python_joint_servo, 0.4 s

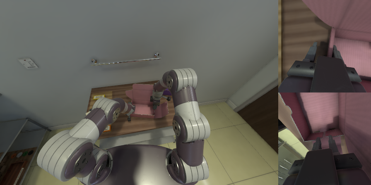R joints -8 36 9 102 0 33 -76, 462 -131 88, 1 0 -100, 100 -9 1, 28. L joints -21 3 86 64 -120 19 129, 498 84 30, 63 5 -77, -9 -99 -14, 50. Torso joints 680. Base. Head 0 48. Camera 18 -2 755, 67 0 -74, 0 -100 0
right.servo_j([-0.145, 0.628, 0.153, 1.787, -0.002, 0.568, -1.333])
right.gripper.move(0.028)
left.servo_j([-0.370, 0.050, 1.508, 1.118, -2.096, 0.325, 2.258])
left.gripper.move(0.050)
torso.move(0.680)
base.move(0.000, 0.000, 0.000)
head.move(0.001, 0.839)

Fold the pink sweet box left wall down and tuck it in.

right.servo_j([-0.146, 0.628, 0.152, 1.786, -0.002, 0.571, -1.333])
left.servo_j([-0.378, 0.022, 1.583, 1.078, -2.150, 0.365, 2.301])
left.gripper.move(0.042)
torso.move(0.679)
